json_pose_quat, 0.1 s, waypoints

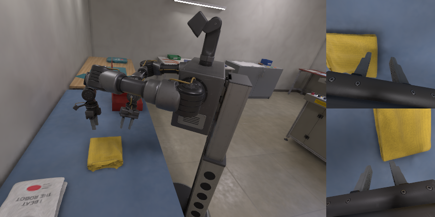R 440 47 104, 12 26 -96, 77 58 25, 42. L 605 125 105, -13 2 -99, 40 -91 -7, 44. Base. Camera 7 814 714, 23 -86 -46, -94 -32 12
{"right": {"position": [0.440, 0.047, 0.104], "rotation": [0.002, -0.434, -0.890, -0.142], "gripper": 0.042}, "left": {"position": [0.605, 0.125, 0.105], "rotation": [0.025, -0.976, -0.207, 0.059], "gripper": 0.044}, "base": [0.000, 0.000, 0.000]}

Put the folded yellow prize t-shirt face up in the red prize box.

{"right": {"position": [0.444, 0.050, 0.102], "rotation": [0.018, -0.509, -0.849, -0.140]}, "left": {"position": [0.604, 0.130, 0.104], "rotation": [0.032, -0.973, -0.220, 0.061]}}
